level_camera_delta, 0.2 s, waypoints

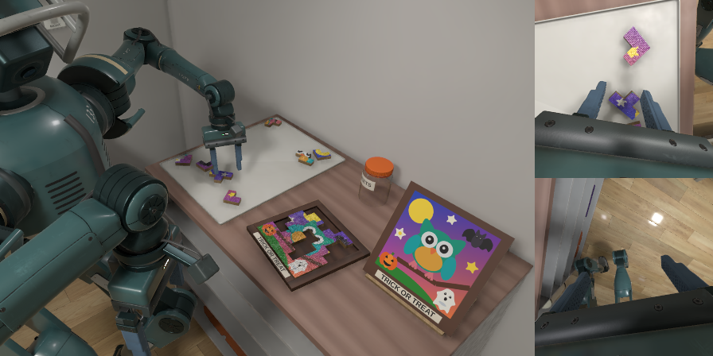R -145 505 349, 0 100 0, -20 0 -98, 110. L -106 694 945, 6 98 -18, -96 0 -28, 54. Base. Camera 756, 0 61 79, 100 -1 0

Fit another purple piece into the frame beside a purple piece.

R500500500500500500500 L438507574493444496500 B500500500
